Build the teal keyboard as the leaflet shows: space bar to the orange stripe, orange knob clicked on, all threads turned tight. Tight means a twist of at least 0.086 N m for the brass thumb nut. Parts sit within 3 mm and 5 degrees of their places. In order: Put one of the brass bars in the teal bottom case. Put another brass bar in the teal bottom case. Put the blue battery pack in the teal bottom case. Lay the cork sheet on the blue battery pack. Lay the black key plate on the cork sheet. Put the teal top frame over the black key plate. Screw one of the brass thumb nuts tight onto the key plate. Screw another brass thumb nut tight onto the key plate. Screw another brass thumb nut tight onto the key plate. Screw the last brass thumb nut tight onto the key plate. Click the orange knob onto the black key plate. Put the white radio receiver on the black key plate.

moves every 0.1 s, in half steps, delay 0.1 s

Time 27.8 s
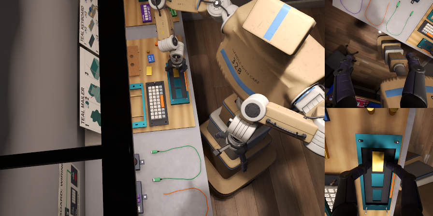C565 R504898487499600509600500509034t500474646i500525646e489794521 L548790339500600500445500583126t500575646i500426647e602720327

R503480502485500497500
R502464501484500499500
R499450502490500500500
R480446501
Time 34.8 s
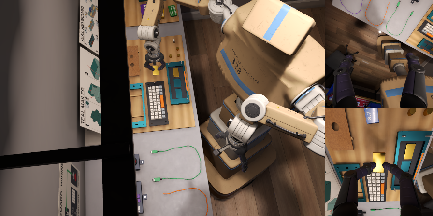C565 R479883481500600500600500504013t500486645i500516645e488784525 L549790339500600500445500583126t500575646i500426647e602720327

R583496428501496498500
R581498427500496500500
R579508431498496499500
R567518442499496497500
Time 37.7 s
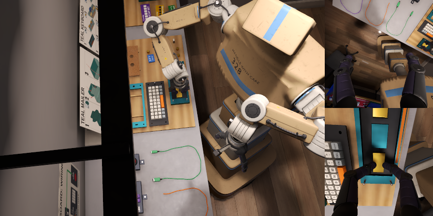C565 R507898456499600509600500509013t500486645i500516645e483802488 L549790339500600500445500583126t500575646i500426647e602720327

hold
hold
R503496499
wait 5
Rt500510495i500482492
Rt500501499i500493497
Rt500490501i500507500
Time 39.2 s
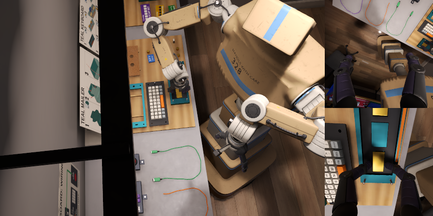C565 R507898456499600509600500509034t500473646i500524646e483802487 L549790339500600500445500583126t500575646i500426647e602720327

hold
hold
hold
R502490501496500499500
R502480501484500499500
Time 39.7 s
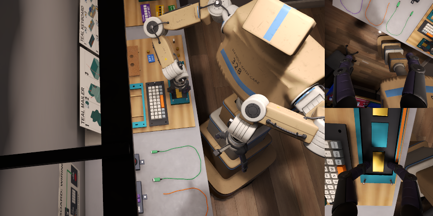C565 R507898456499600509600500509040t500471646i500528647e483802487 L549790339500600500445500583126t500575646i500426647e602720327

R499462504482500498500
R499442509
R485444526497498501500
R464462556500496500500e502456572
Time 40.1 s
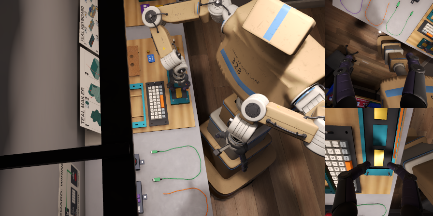C565 R506889457500600500600500509040t500471646i500528647e481797496 L549790339500600500445500583126t500575646i500426647e602720327

R448480579500496500500e515456598
R443490590500496500500
R443496594501494498500
R441498593500494500500
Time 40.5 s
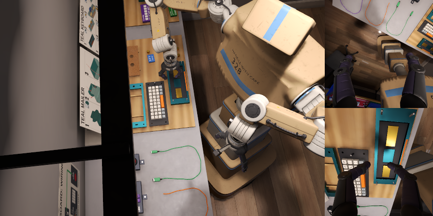C565 R495885474500600500599500512040t500471646i500528647e485788516 L549790339500600500445500583126t500575646i500426647e602720327

R442498589500494500500
R443496587500494500500
R443496587499494502500
R443496590501494503500
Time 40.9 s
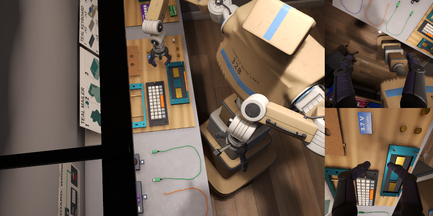C565 R481885494501600500599499517040t500471646i500528647e494782533 L548790339500600500445500583126t500575646i500426647e602720327

R448506583502494501500
R456522572
R468534551
R487540523501498503500
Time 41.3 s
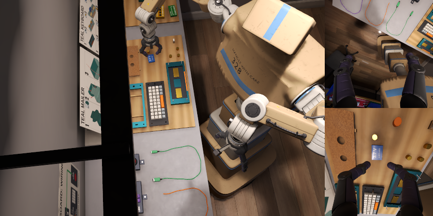C565 R470889511501600500598499520040t500471646i500528647e499781538 L548790339500600500445500583126t500575646i500426647e602720327

R499534504
hold
hold
R503496499
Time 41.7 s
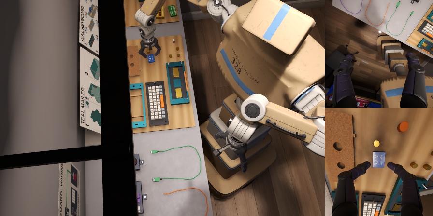C565 R469895513500600500598500521040t500471646i500528647e497784536 L548790339500600500445500583126t500575646i500426647e602720327

hold
hold
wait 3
R503498499
R503504499
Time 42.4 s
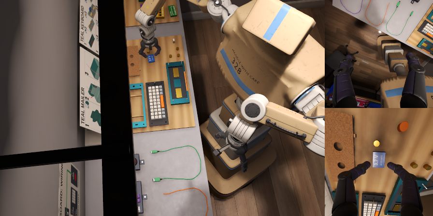C565 R469895513500600500598500521040t500471646i500528647e497784536 L548790339500600500445500583126t500575646i500426647e602720327

R503508499500502500500
R503508499
R503506499
R503508499
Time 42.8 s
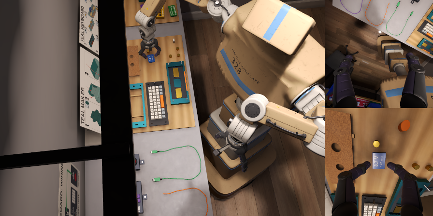C565 R469897513500600500598500520040t500471646i500528647e497785535 L548790339500600500445500583126t500575646i500426647e602720327

R503508499
R503506499
R503506499
R503508499
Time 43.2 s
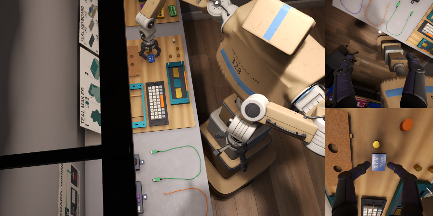C565 R469900513500600500598500520040t500471646i500528647e496786534 L548790339500600500445500583126t500575646i500426647e602720327

R503506499
hold
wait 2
Rt500505500i500494500
hold
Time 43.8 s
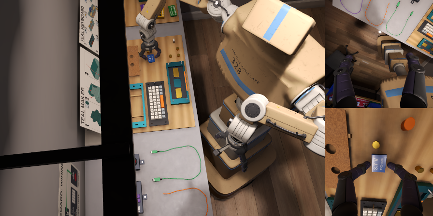C565 R469901513500600500598500520040t500471646i500528647e495787534 L548790339500600500445500583126t500575646i500426647e602720327

Rt500505500i500494500
Rt500505500i500494500
Rt500506498i500491497
Rt500511496i500483494
Rt500507498i500488496
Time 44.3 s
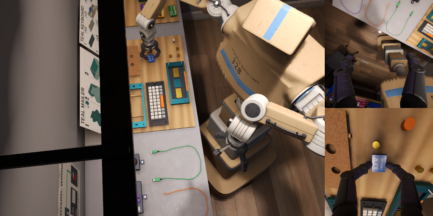C565 R469901513500600500598500520031t500476647i500524648e496787534 L548790339500600500445500583126t500575646i500426647e602720327

Rt500504499i500493498
Rt500502500i500494499
Rt500503499i500493498
R503498499t500504499i500492498
Rt500505499i500490497
hold
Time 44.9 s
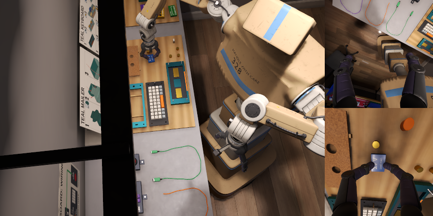C565 R469901513500600500598500520019t500482645i500518645e496786534 L548790339500600500445500583126t500575646i500426647e602720327

Rt500507498i500488496
Rt500508497i500487495
Ri500485494
Rt500509497i500484494
R501490498t500510496i500483493
R501478498t500511496i500482493
R503458499t500512495i500481492
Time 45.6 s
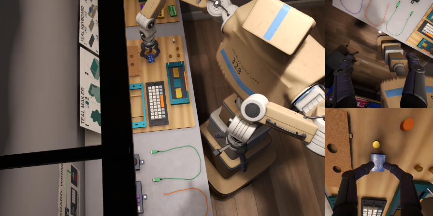C565 R469899513500600500598500520019t500481645i500517645e496786534 L548790339500600500445500583126t500575646i500426647e602720327

R504438501
R515432486
R534438465501502498500
R550454445501504498500
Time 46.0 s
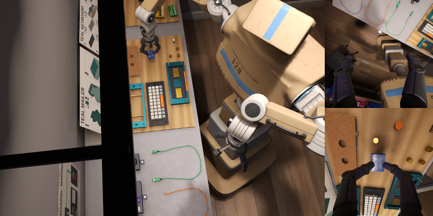C565 R471887511499600500598501520019t500481645i500517645e499781539 L549790339500600500445500583126t500575646i500426647e602720327

R565480430500506500500
R573494422498506499500e476510474
R575498418499506497500e464512461
R575498418501506498500
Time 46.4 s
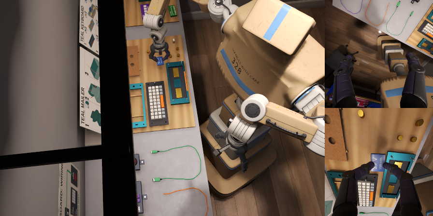C565 R484883495499600500599501516019t500481645i500517645e498781538 L549790339500600500445500583126t500575646i500426647e602720327

R575498418500506500500
R572502423500506500500
R569512428500506500500
R555526445
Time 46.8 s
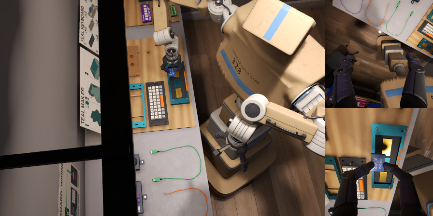C565 R500884478499600500599501511019t500481645i500517645e489786525 L548790339500600500445500583126t500575646i500426647e602720327

R528538473499502497500
R510532492
R503512499
hold
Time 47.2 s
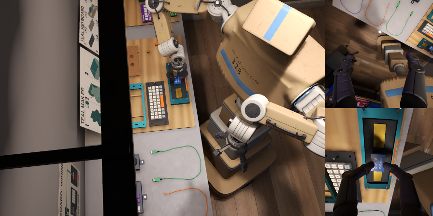C565 R505891472501600500600499510019t500481645i500517645e485794514 L548790339500600500445500583126t500575646i500426647e602720327

R503498499499500502500
hold
hold
hold
hold
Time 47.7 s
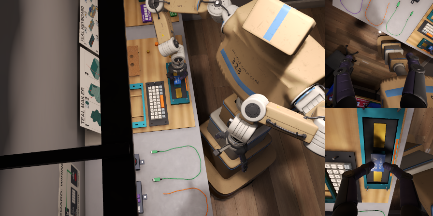C565 R505892472500600500600500510019t500481645i500517645e486794515 L548790339500600500445500583126t500575646i500426647e602720327

hold
R503508499507502500500
R504518498513502502500e485514448
R504518498511502502500
R503516499506502502500
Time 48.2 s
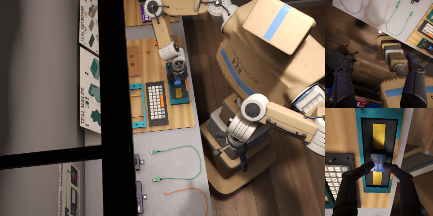C565 R506894472500600505600500509019t500481645i500517645e484796510 L548790339500600500445500583126t500575646i500426647e602720327

R504514501
R504510501
R503506499
R501504498
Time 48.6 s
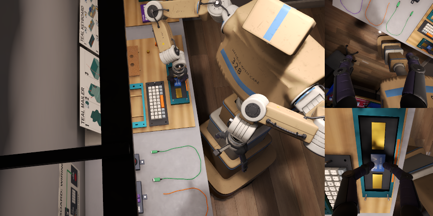C565 R506898472500600507600500508019t500481645i500517645e484798507 L549790339500600500445500583126t500575646i500426647e602720327

R502500497
R503498495
hold
hold
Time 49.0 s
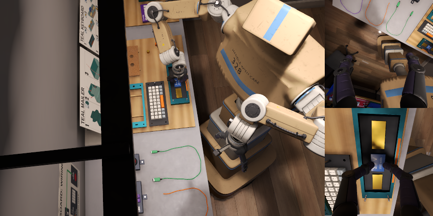C565 R506898472500600507600500508019t500481645i500517645e484799506 L548790339500600500445500583126t500575646i500426647e602720327

R502496497
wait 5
Rt500510496i500484493
Rt500503499i500495498
Rt500494500i500507500
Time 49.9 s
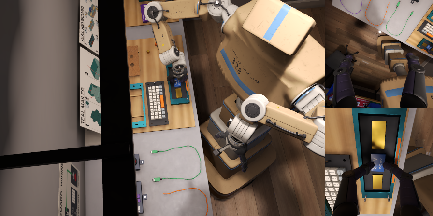C565 R506898472500600507600500508019t500481645i500517645e484799506 L548790339500600500445500583126t500575646i500426647e602720327

Rt500490501i500511501
Rt500489501i500513501
Rt500494501i500508501
hold
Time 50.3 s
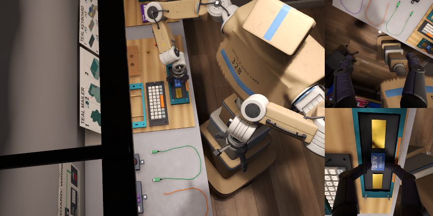C565 R506898471500600507600500508036t500473646i500525646e484799506 L548790339500600500445500583126t500575646i500426647e602720327

hold
hold
hold
R502492501497500501500
R502484501491500499500
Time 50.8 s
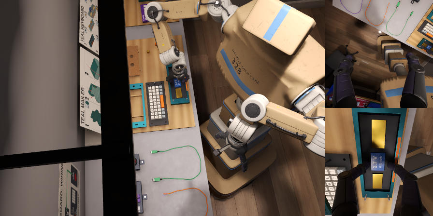C565 R506898471500600507600500508041t500471646i500528646e484799506 L549790339500600500445500583126t500575646i500426647e602720327

R502476501488500499500
R502468501491500499500
R503466499496500499500
R503466499
